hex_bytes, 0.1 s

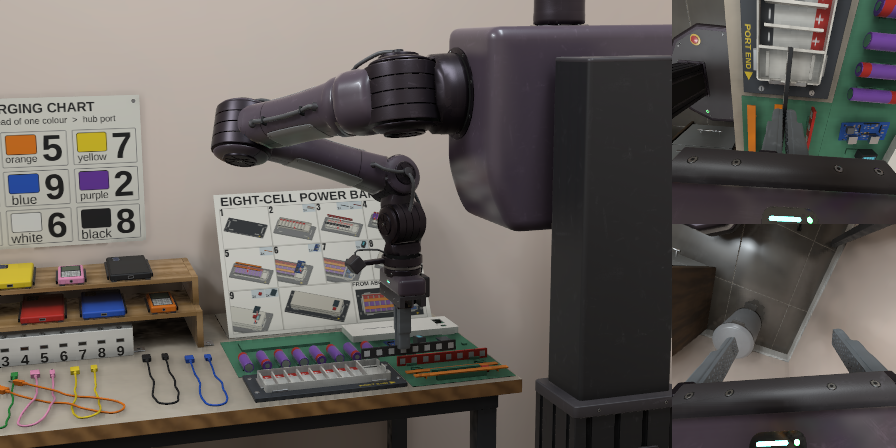R 498 403 2007, -1 100 0, -66 0 75, 110. L 107 515 1674, 0 100 0, -26 0 97, 3. Base. Camera 576, 0 18 98, 100 1 0

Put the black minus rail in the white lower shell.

8008008008008008000009237C97FD800800800FFF800800800
